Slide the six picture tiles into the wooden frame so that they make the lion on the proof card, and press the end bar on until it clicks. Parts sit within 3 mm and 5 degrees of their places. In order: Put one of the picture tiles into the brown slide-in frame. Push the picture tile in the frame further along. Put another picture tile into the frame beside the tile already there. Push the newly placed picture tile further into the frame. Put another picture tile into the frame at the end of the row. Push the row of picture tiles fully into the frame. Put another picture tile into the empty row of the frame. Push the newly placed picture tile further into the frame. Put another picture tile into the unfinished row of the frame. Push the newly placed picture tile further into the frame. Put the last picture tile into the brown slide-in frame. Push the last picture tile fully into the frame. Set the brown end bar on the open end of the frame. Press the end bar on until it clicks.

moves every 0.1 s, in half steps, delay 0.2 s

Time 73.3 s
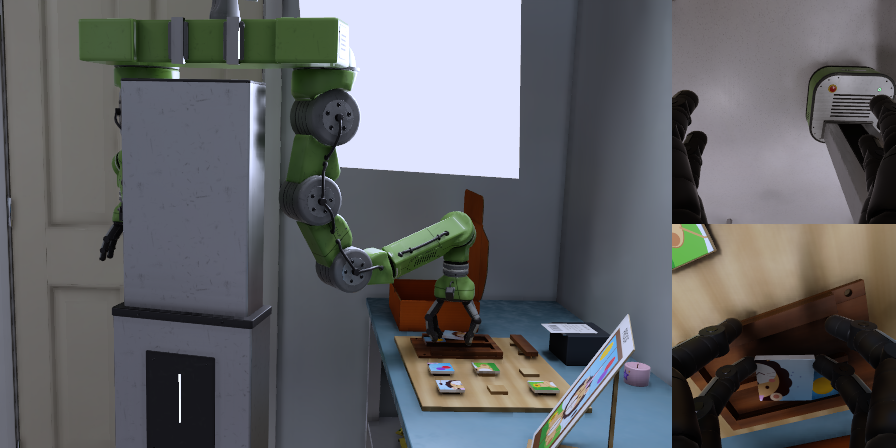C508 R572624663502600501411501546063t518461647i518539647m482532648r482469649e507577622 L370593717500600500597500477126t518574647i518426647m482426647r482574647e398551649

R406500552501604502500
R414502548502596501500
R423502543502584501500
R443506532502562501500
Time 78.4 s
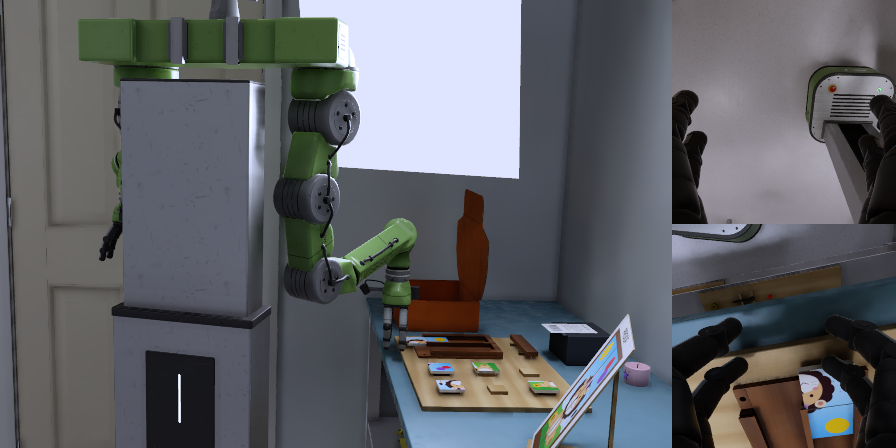C508 R545630669500600500514500599063t518460647i518539647m482539647r482460647e495580613 L370593717500600500597500477126t518574647i518426647m482426647r482574647e398551649

R542498499
R536500498
R530500498
R517500499
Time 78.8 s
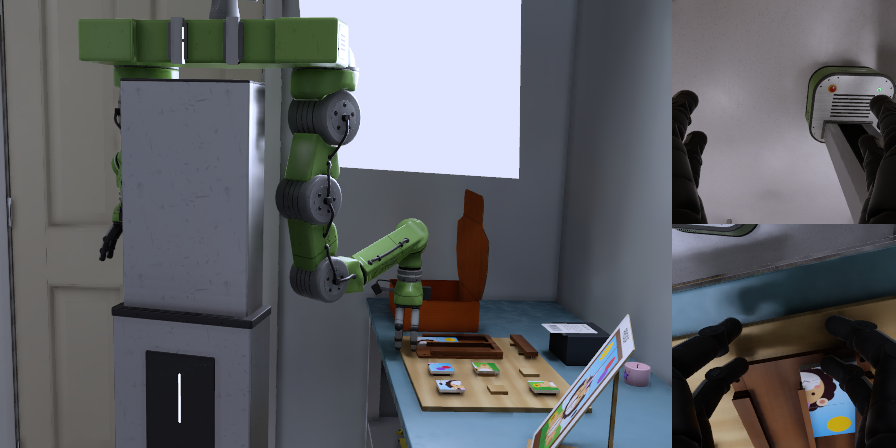C508 R553630670500600500513500599063t518460647i518539647m482539647r482461647e499580617 L370593717500600500597500477126t518574647i518426647m482426647r482574647e398551649

Rm500501500
R502500499
hold
hold
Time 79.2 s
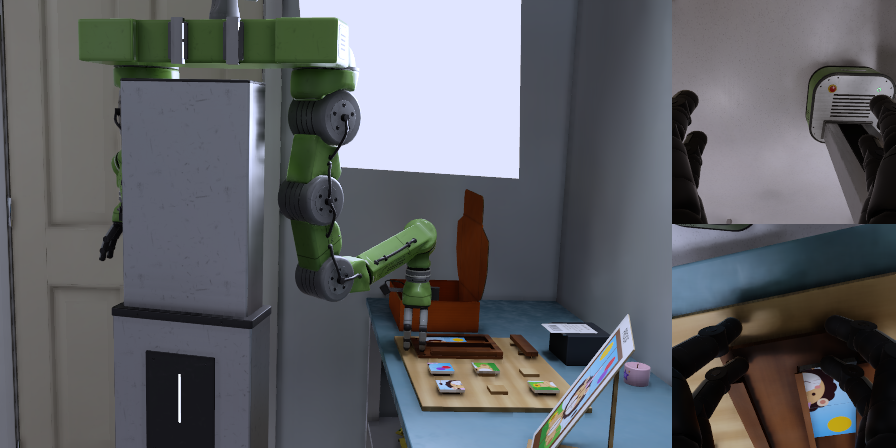C508 R556630670500600500513500599063t518460647i518539647m482539647r482461647e500580618 L370593717500600500597500477126t518574647i518426647m482426647r482574647e398551649

hold
R497494497
R497486497
R497478495
R503474490500494500500
R521478469500480500500
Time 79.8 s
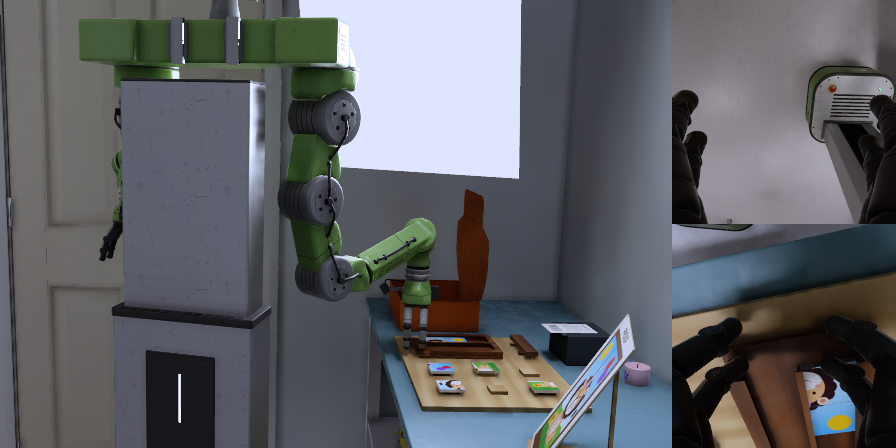C508 R556628670500600500513500599063t518461647i518539647m482539647r482461647e500580618 L370593717500600500597500477126t518574647i518426647m482426647r482574647e398551649

R543488444499462502500
R565494417500446500500
R580498400500434500500
R587500390498428499500
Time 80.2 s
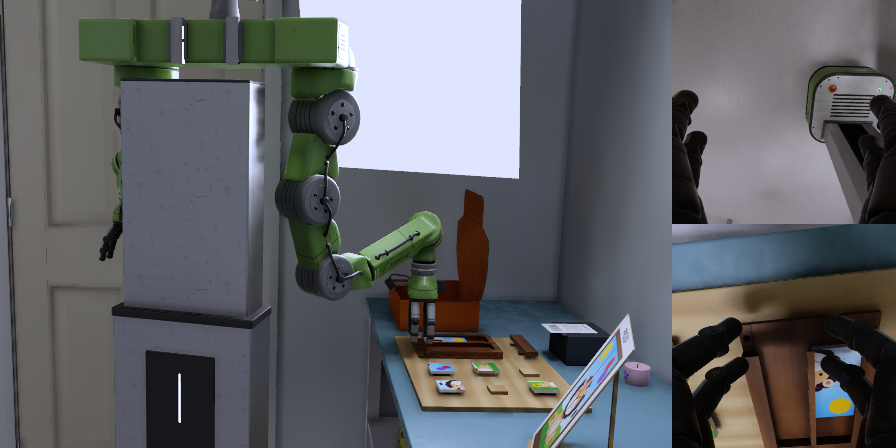C508 R562625662500600500495500600063t518461647i518539647m482539647r482461647e501579618 L370593717500600500597500477126t518574647i518426647m482426647r482574647e398551649

R589500390499428498500
R589498390499428498500
R590498388499426498500
R590498388499426498500
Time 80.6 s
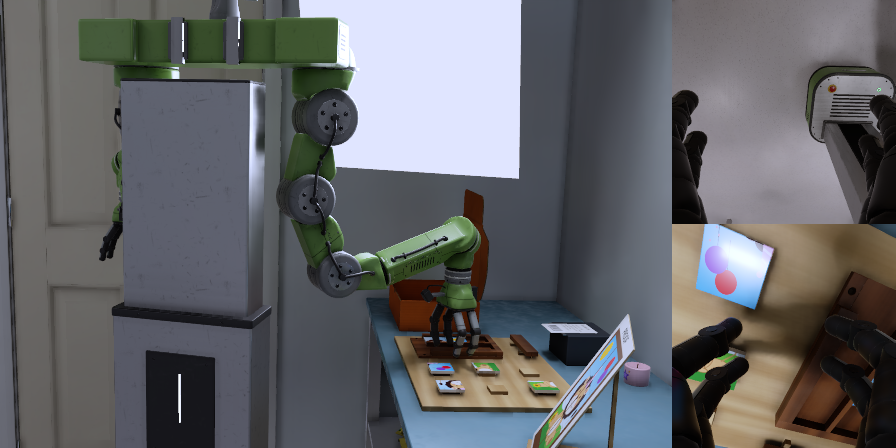C508 R580625640499600501447499585063t518461647i518539647m482539647r482461647e509577619 L370593717500600500597500477126t518574647i518426647m482426647r482574647e398551649

R590498388499426498500
R590498388499426498500
R587498392497428497500
R580498400497434497500
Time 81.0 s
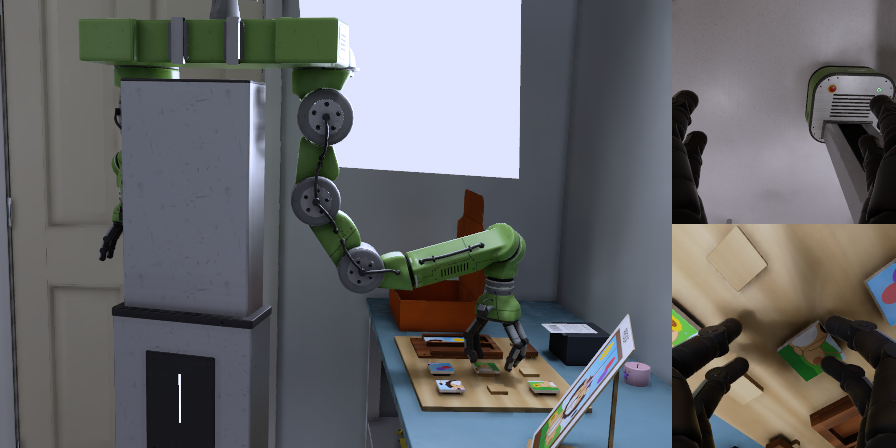C508 R598625618499600501411498546063t518461647i518539647m482539647r482461647e525573616 L370593717500600500597500477126t518574647i518426647m482426647r482574647e398551649

R570496414499442498500
R546496442499462498500
R523496469499480498500
R508498488499492498500
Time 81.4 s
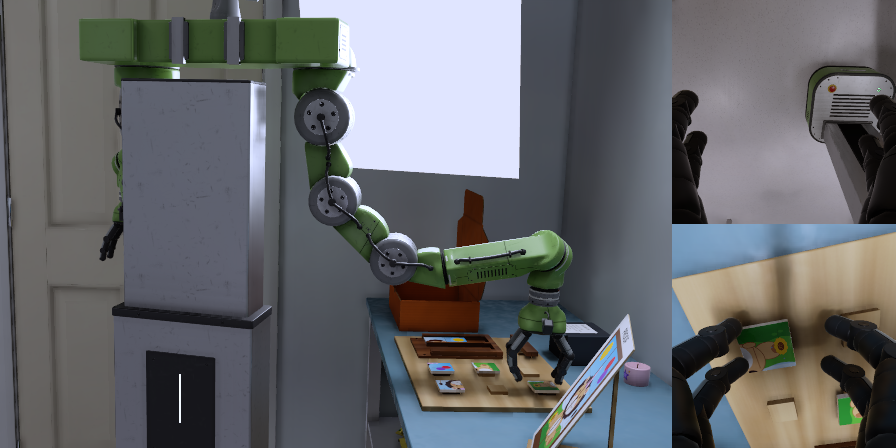C508 R614625599499600501400499504063t518461647i518539647m482539647r482461647e539566610 L371593717500600500597500477126t518574647i518426647m482426647r482574647e398551649

hold
hold
hold
hold
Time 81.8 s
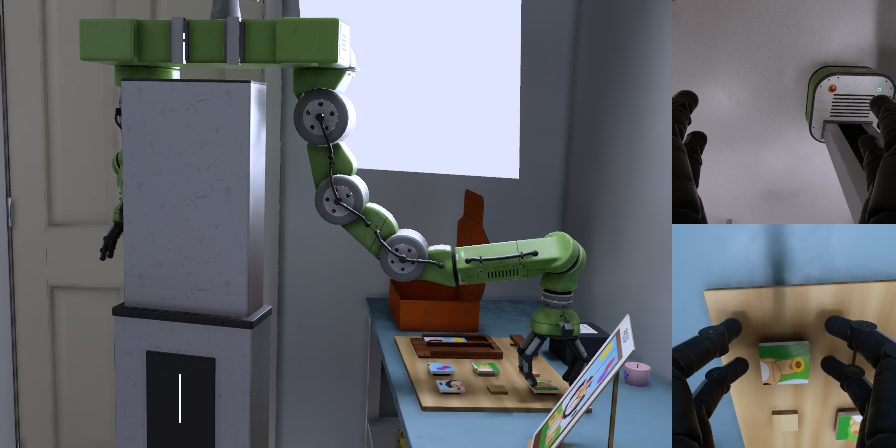C508 R616625596499600500400499499063t518461647i518539647m482539647r482461647e540566609 L371593717500600500597500477126t518574647i518426647m482426647r482574647e398551649

hold
hold
R498498501
hold
hold
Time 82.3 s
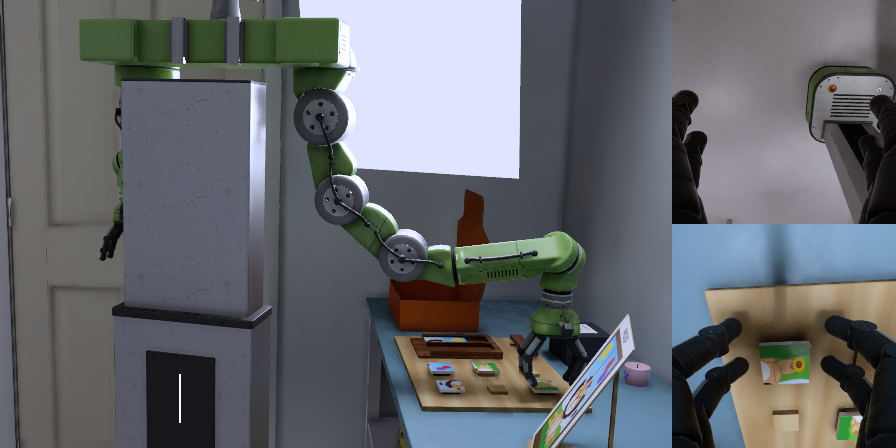C508 R616625596500600500400500499063t518461647i518539647m482539647r482461647e540566609 L371593717500600500597500477126t518574647i518426647m482426647r482574647e398551649

hold
R498506499500498500500
R498514499
R498524499500498500500
R498528499501498498500
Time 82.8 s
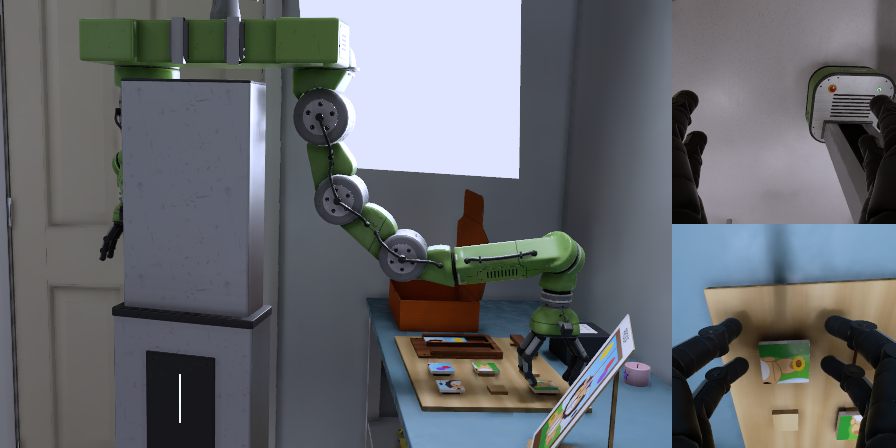C508 R616626597500600500400499498063t518461647i518539647m482539647r482461647e540566609 L371593717500600500597500477126t518574647i518426647m482426647r482574647e398551649

R498526501
R498518499
R498508499
hold
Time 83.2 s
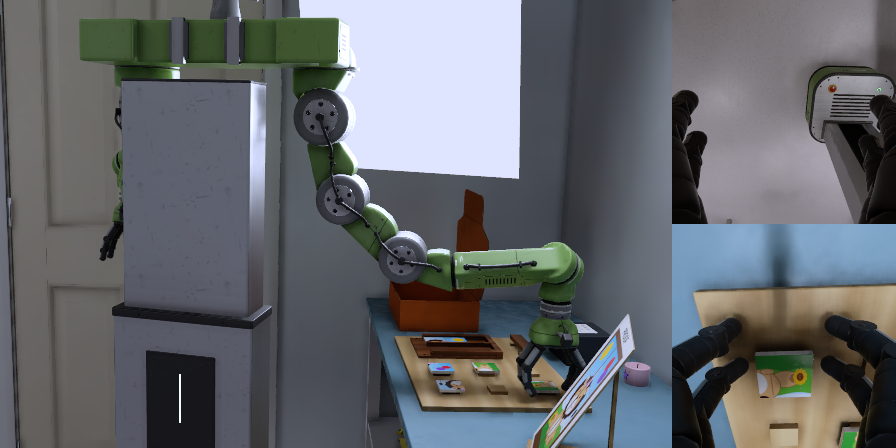C508 R616631597500600500400500497063t518461647i518539647m482539647r482461647e540567609 L371593717500600500597500477126t518574647i518426647m482426647r482574647e398551649

R498498499
hold
Rm500490500r500509500
Rm500485500r500516500
Rm500485500r500515500
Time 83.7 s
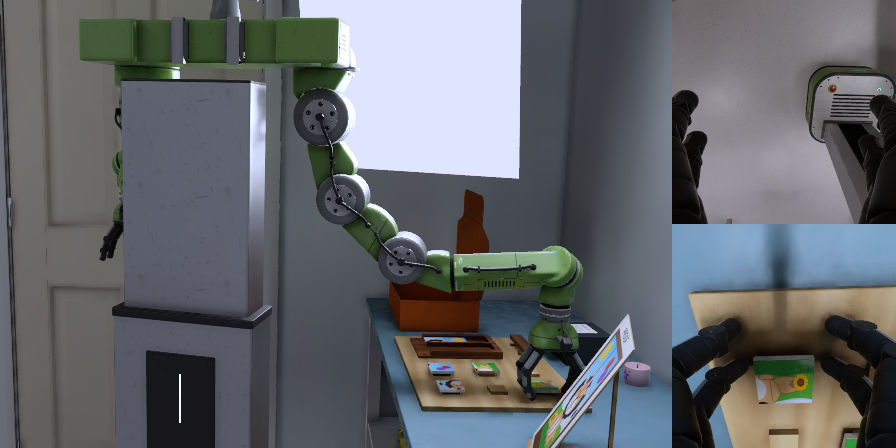C508 R616632597500600500400500497063t518461647i518539647m482539647r482461647e540567609 L371593717500600500597500477126t518574647i518426647m482426647r482574647e398551649

Rm500486499r500515499
Rm500484498r500517497
Rr500517497
hold
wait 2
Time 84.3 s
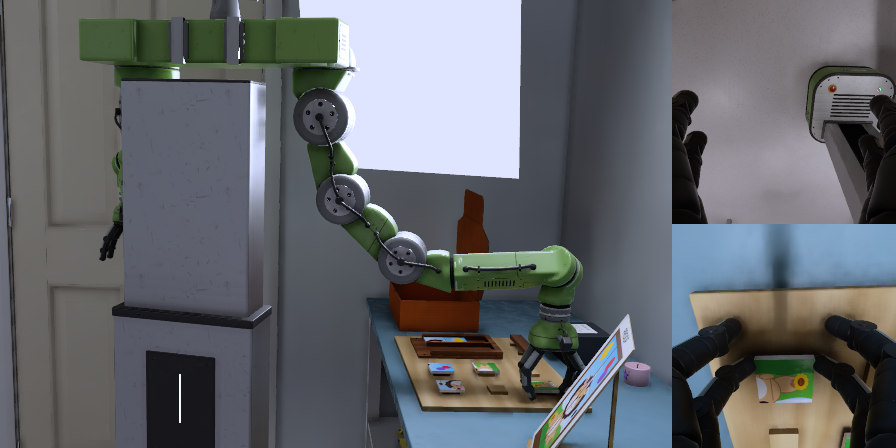C508 R616632597500600500400500497063t518461647i518539647m482532648r482469649e540567609 L371593717500600500597500477126t518574647i518426647m482426647r482574647e398551649

hold
R498492499
R498484499
R498472501
R491466508500504500500
R476468526500514500500
R457476548500526500500e461522520
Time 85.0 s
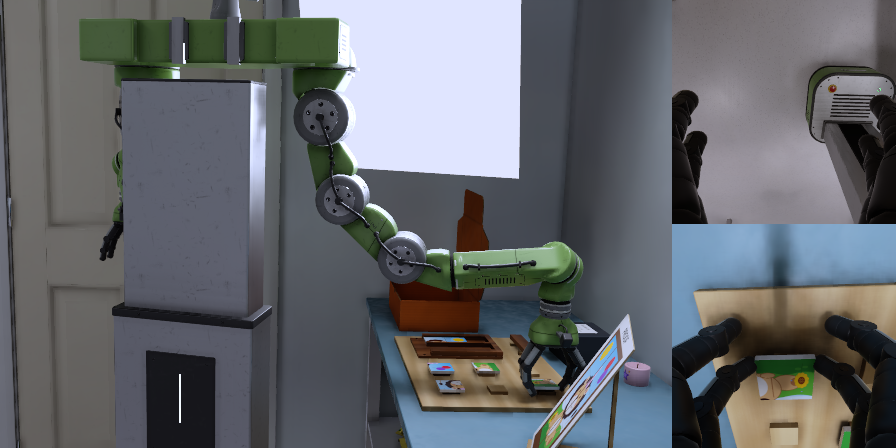C508 R616628597500600500400500497063t518461647i518539647m482532649r482469649e539567610 L371593717500600500597500477126t518574647i518426647m482426647r482574647e398551649

R433488575501540502500e438532528
R417494593502552501500e422534532
R408498605502558501500e413530529
R405500608502560501500e414526525
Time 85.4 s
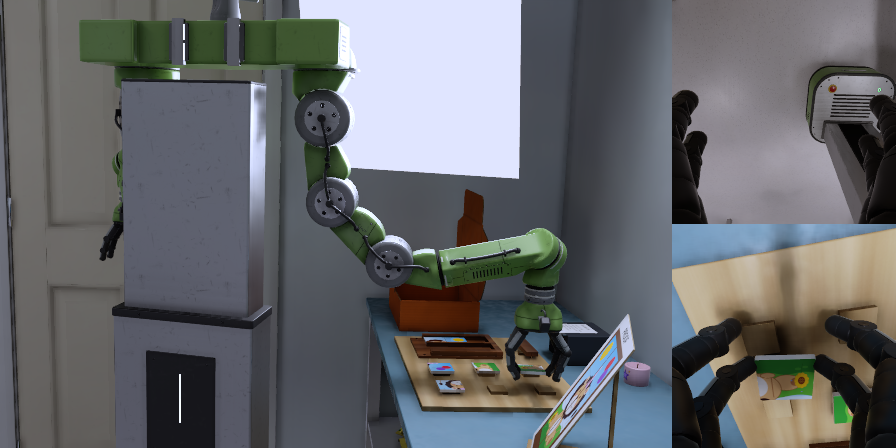C508 R606624609500600500402500519063t518461647i518539647m482532649r482469649e527573615 L371593717500600500597500477126t518574647i518426647m482426647r482574647e398552649

R402500609501560502500
R403500608503560503500
R405500608504560501500
R405502608502560501500
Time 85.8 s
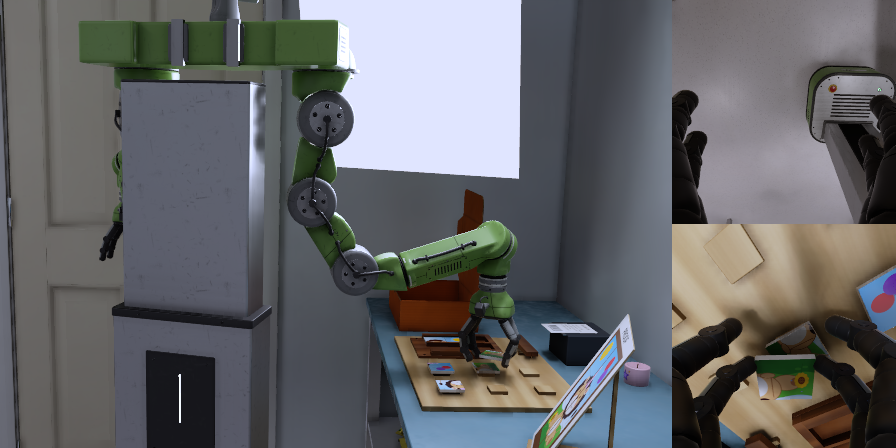C508 R586624631502600500418501558063t518461647i518539647m482532649r482469649e509577619 L370593717500600500597500477126t518574647i518426647m482426647r482574647e398552649

R404502610502560501500
R404500610504560501500
R403500608504560501500
R408500605504558501500
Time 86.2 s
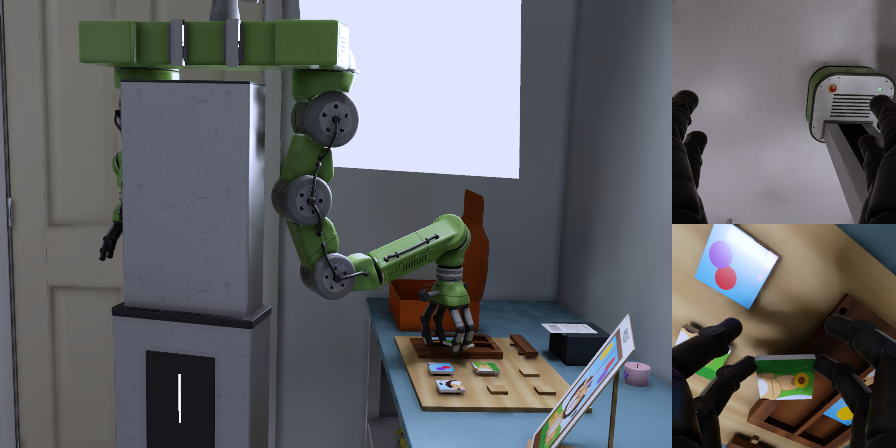C508 R567624653503600499450502586063t518461647i518539647m482532649r482469649e499580617 L370593717500600500597500477126t518574647i518426647m482426647r482574647e398552649

R417502593504552501500
R433504576503544503500
R455510550503528503500
R478512527502514501500
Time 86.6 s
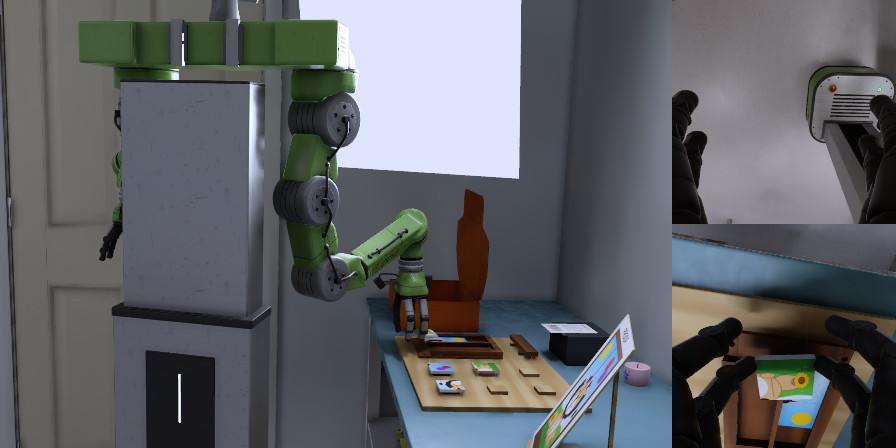C508 R549624673503600499486501599063t518461647i518539647m482532649r482469649e499581617 L370593717500600500597500477126t518574647i518426647m482426647r482574647e398552649

R491512508502506501500
R498508501
hold
hold
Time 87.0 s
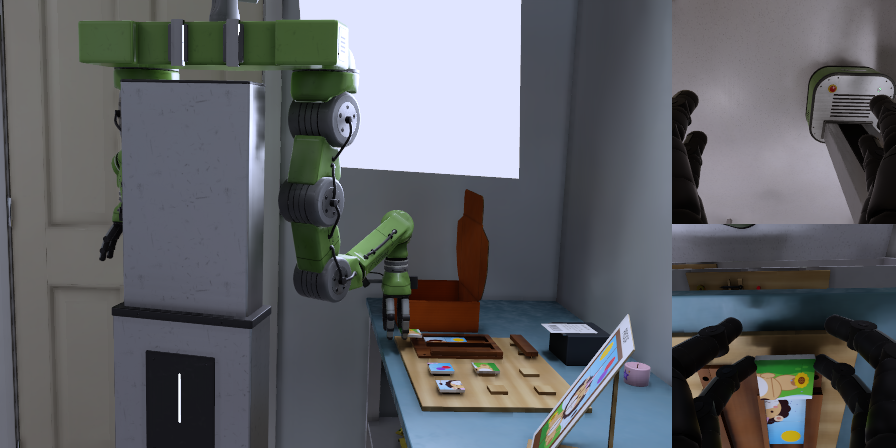C508 R544627678503600500497500600063t518461647i518539647m482532649r482469649e499581617 L370593717500600500597500477126t518574647i518426647m482426647r482574647e398552649

hold
R501502498
R501506496
R501512496
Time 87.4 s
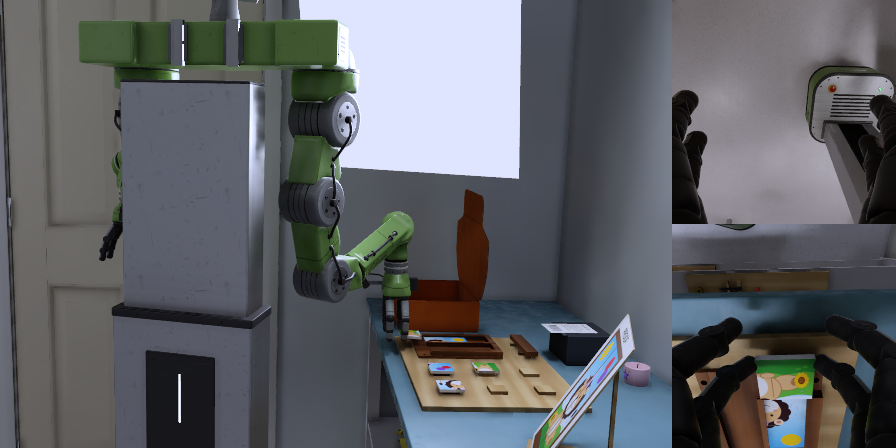C508 R544627679503600500497500600063t518461647i518539647m482532649r482469649e499581617 L370593717500600500597500477126t518574647i518426647m482426647r482574647e398552649

R501516496502500501500
R505516497
R511512499
R517506499
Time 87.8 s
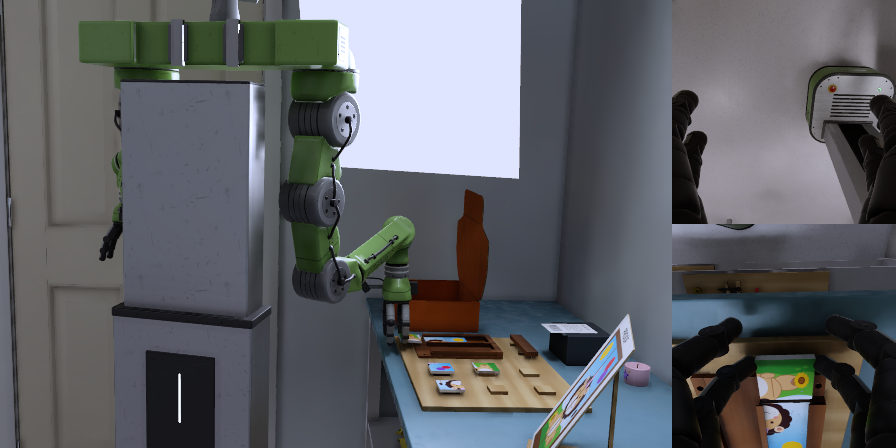C508 R545631678502600501496499600063t518461647i518539647m482532649r482469649e499582617 L370593717500600500597500477126t518574647i518426647m482426647r482574647e398552649

R517502499
R513502498
R509500498
hold
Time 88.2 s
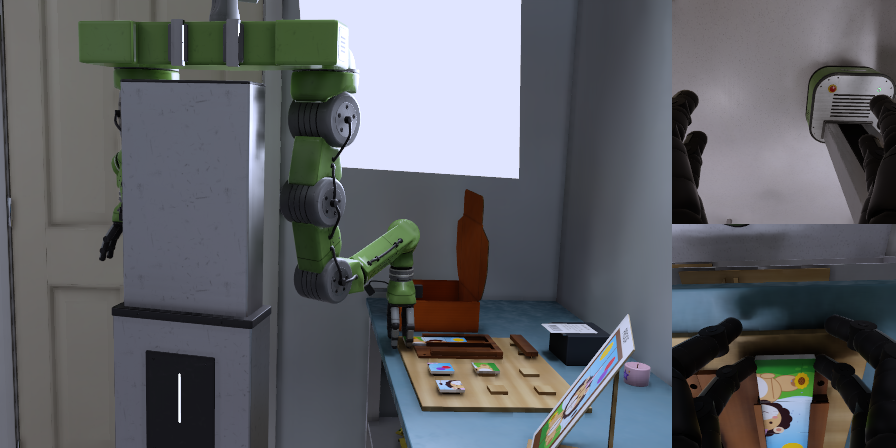C508 R548632678502600501497499600063t518461647i518539647m482532649r482469649e500582618 L370593717500600500597500477126t518574647i518426647m482426647r482574647e398552649

hold
R501500498
hold
Rm500488498r500512498
Rm500496500r500504500
Rt500499500i500501500m500501500r500499500
R501500498499500502500t500498500i500502500m500501500r500499500
R499500498t500497500i500503500m500502500r500498500
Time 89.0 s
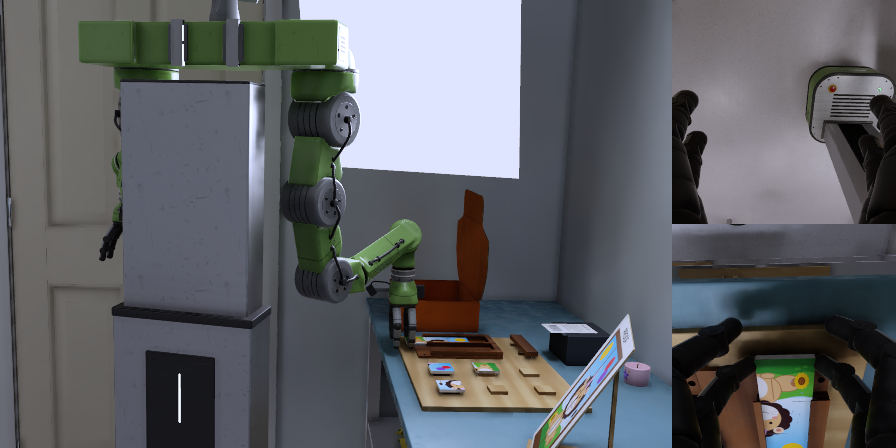C508 R549632678502600501496499600063t518461647i518539647m482533649r482468649e500582619 L370593717500600500597500477126t518574647i518426647m482426647r482574647e398552649

R494498498t500497500i500503500m500502500r500498500
R488494499499500502500t500499500i500501500
R480492498t500501500i500499500m500502499r500498499
R476492495t500503500i500497500m500505498r500495498
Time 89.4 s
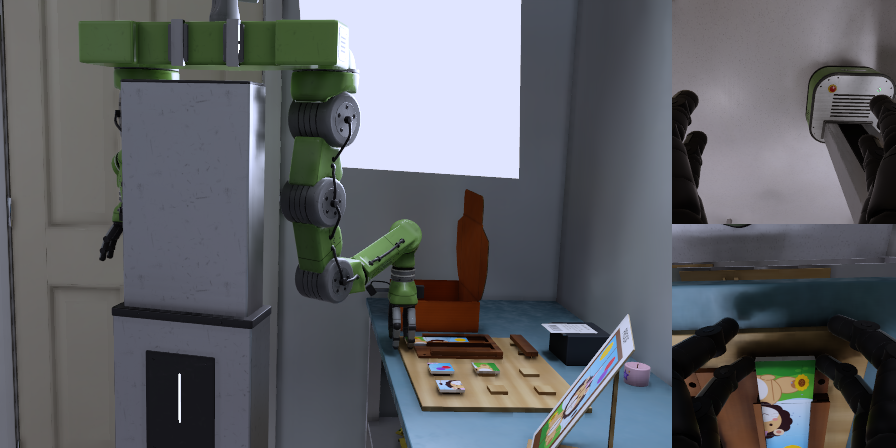C508 R548631678501600500496500600069t518458647i518542647m482535649r482466649e500582619 L370593717500600500597500477126t518574647i518426647m482426647r482574647e398552649

R479494486499508502500t500503500r500494498
R484496475499514502500m500503499
R490498464499520502500r500498500
R495498459500522500500
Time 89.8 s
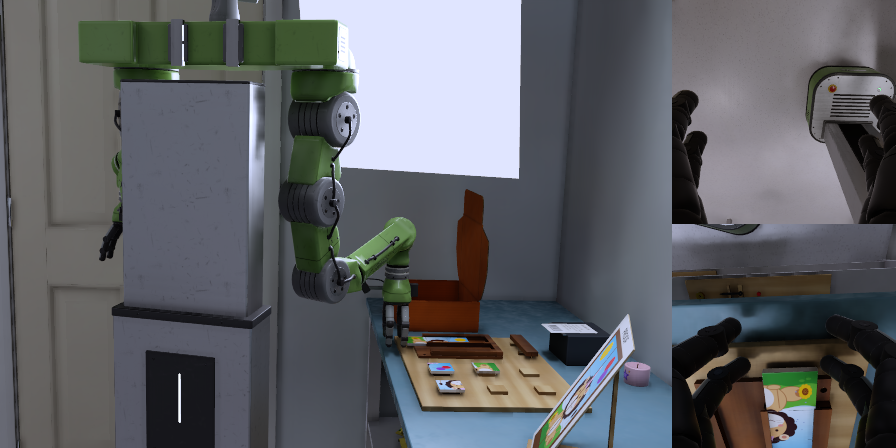C508 R543630676500600500501500600063t518460647i518540647m482540647r482461647e498581616 L370593717500600500597500477126t518574647i518426647m482426647r482574647e398552649

R503498468500518500500
R510500480500510500500m500499500r500501500
R523500492
R534500497
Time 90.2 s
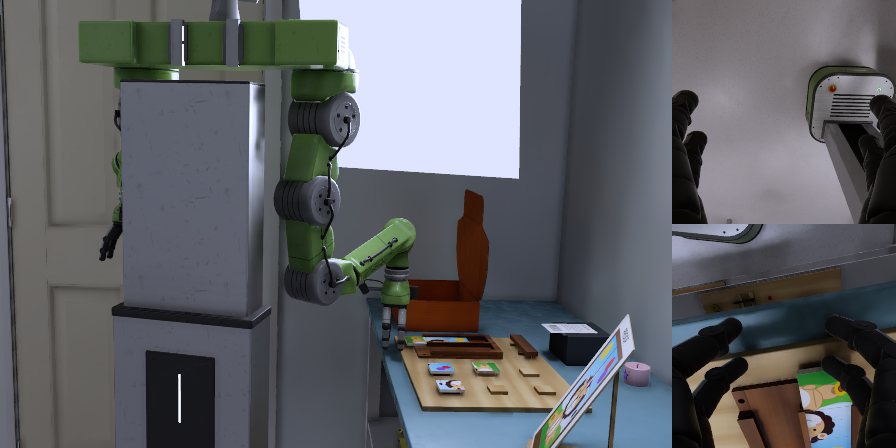C508 R544630670500600500514500599063t518461647i518539647m482540647r482461647e495581612 L370593717500600500597500477126t518574647i518426647m482426647r482574647e398552649

R544500500
R546500500
R539500501
R532500499m500501500
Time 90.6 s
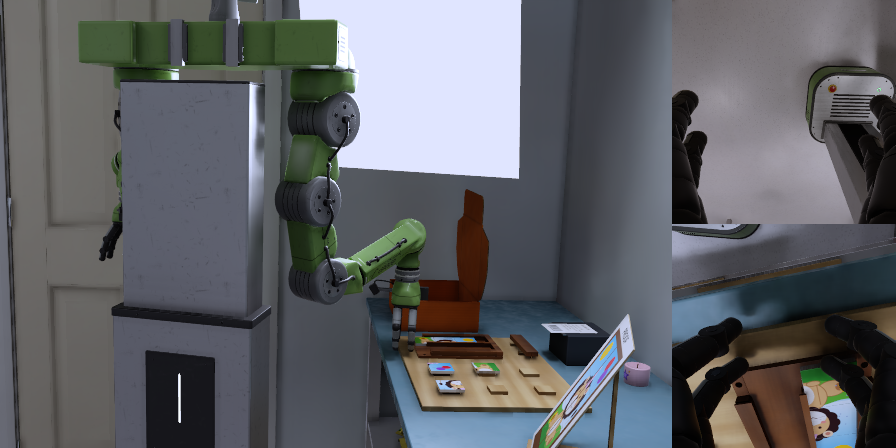C508 R552630670500600500514500599063t518461647i518539647m482538647r482461647e498581616 L370593717500600500597500477126t518574647i518426647m482426647r482574647e398552649

R517500499
Rm500501500
R501500498m500501499
hold
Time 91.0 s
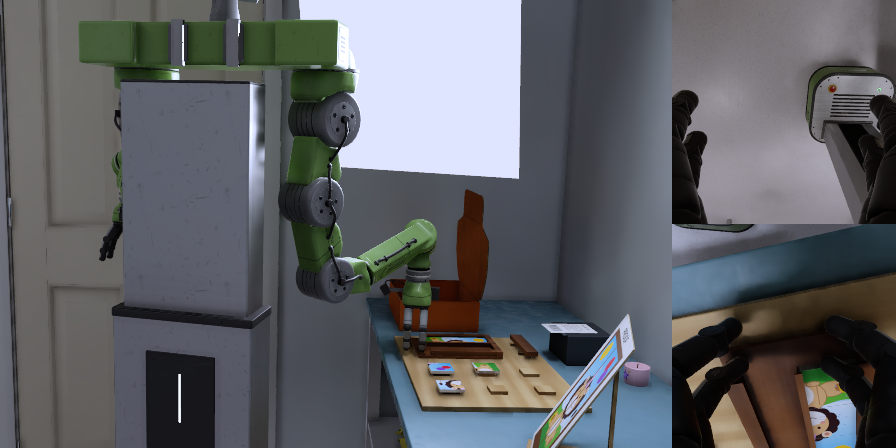C508 R556630670500600500514500599063t518461647i518539647m482538647r482461647e501581619 L370593717500600500597500477126t518574647i518426647m482426647r482574647e398552649

hold
R501498498m500501500
hold
R499492498
R497486497
R494480490
R494476476500498500500
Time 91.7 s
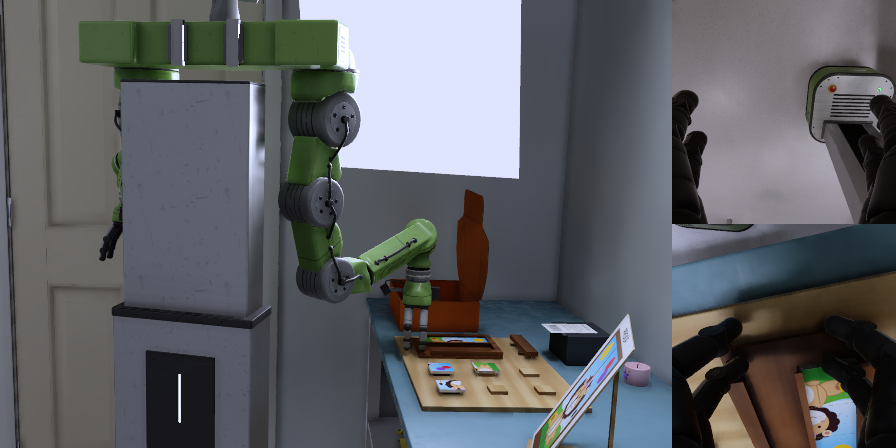C508 R556629670500600500514500599063t518461647i518539647m482539646r482461647e500581619 L370593717500600500597500477126t518574647i518426647m482426647r482574647e398552649

R499478444500492500500
R502486413500488500500
R503494395500486500500
R502498390500486500500
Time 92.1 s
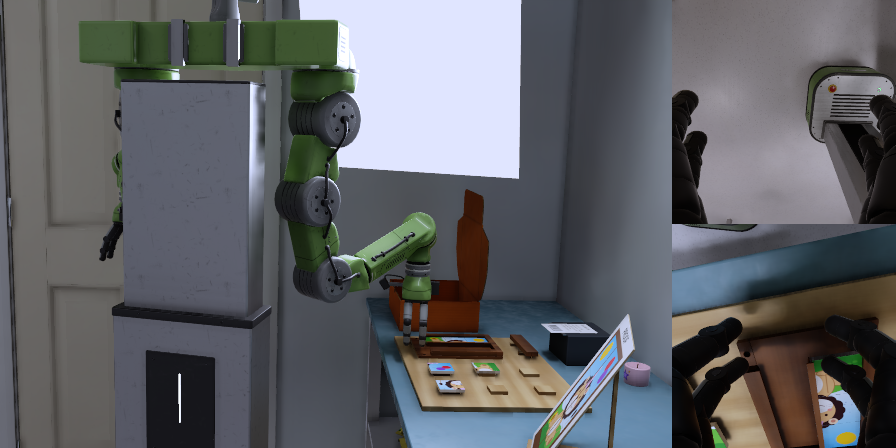C508 R555625662500600500510500599063t518461647i518539647m482539646r482461647e496580615 L370593718500600500597500477126t518574647i518426647m482426647r482574647e398552649

R502502390500486500500
R503502395498486499500
R503500418498490499500
R502500442496494499500
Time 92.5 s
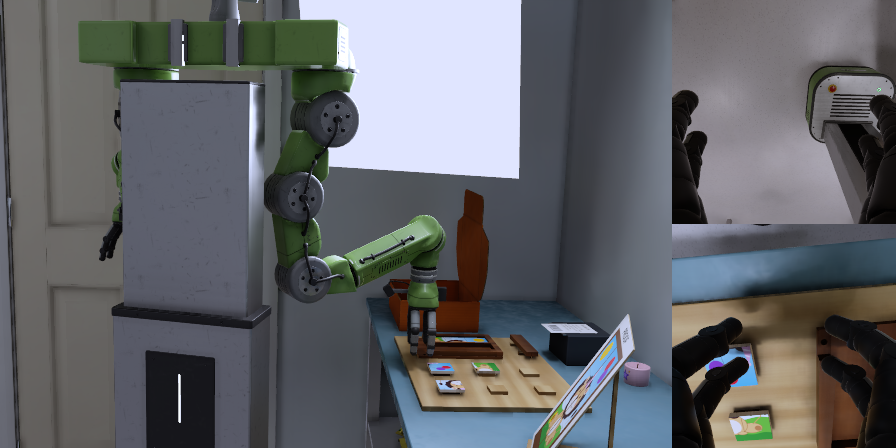C508 R556625640500600502500498600063t518461647i518539647m482539646r482461647e486579612 L370593717500600500597500477126t518574647i518426647m482426647r482574647e398552649

R502502470496496499500
hold
R501500498
hold
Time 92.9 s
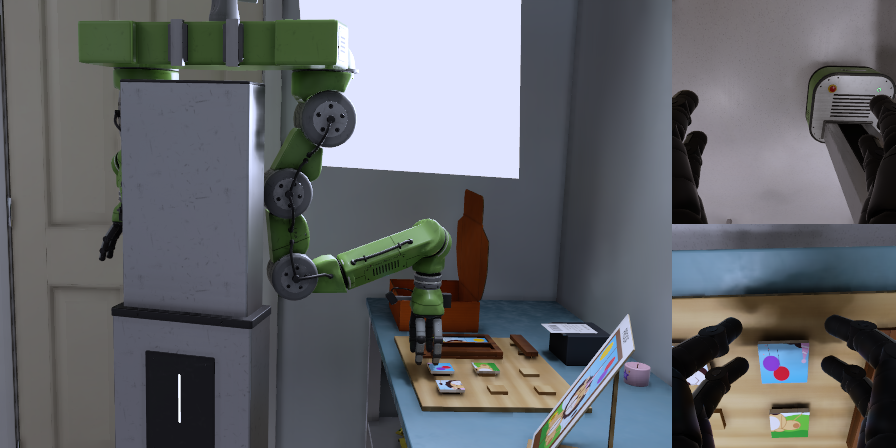C508 R557625630500600500496500600063t518461647i518539647m482539646r482461647e483578613 L370593717500600500597500477126t518574647i518426647m482426647r482574647e398552649

R500500500
R500506500
R500514500
R498524499
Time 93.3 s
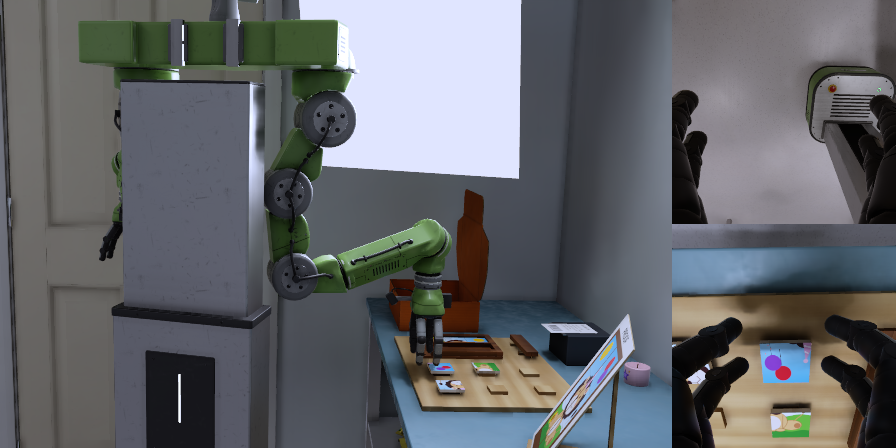C508 R557625630500600500496500600063t518461647i518539647m482539646r482461647e483578613 L370593717500600500597500477126t518574647i518426647m482426647r482574647e398552649

R498530499
R498528499
R500520500502502501500
R501510498
